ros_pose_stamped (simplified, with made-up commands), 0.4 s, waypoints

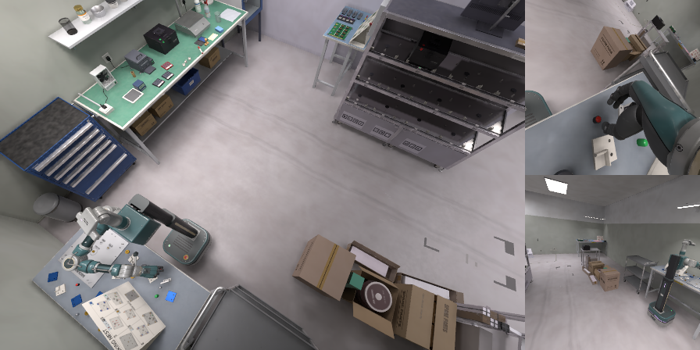R 215 203 926, 0 1 -100, -50 87 0, 36, tips 15 21 124, 24 73 125, 6 73 125, -10 40 66, -21 39 60. Base. Camera -127 846 2585, -36 -21 -91, -51 86 1
pose: {position: {x: 0.2154, y: 0.2029, z: 0.9265}, orientation: {x: -0.260, y: 0.966, z: 0.002, w: 0.001}}
gripper: {position: 0.0363}
thumb: {thumb_x: 0.0151, thumb_y: 0.0213, thumb_z: 0.1244}
index: {index_x: 0.0240, index_y: 0.0726, index_z: 0.1255}
middle: {middle_x: 0.0063, middle_y: 0.0727, middle_z: 0.1252}
ring: {ring_x: -0.0099, ring_y: 0.0404, ring_z: 0.0657}
little: {little_x: -0.0214, little_y: 0.0395, little_z: 0.0597}
base: {forward: 0.0000, left: 0.0000, turn_left: 0.000}

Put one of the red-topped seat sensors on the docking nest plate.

pose: {position: {x: 0.2172, y: 0.1997, z: 0.8695}, orientation: {x: -0.259, y: 0.966, z: 0.002, w: 0.001}}
gripper: {position: 0.0362}
thumb: {thumb_x: 0.0151, thumb_y: 0.0214, thumb_z: 0.1244}
index: {index_x: 0.0243, index_y: 0.0732, index_z: 0.1257}
middle: {middle_x: 0.0061, middle_y: 0.0720, middle_z: 0.1248}
ring: {ring_x: -0.0099, ring_y: 0.0404, ring_z: 0.0653}
little: {little_x: -0.0210, little_y: 0.0395, little_z: 0.0594}
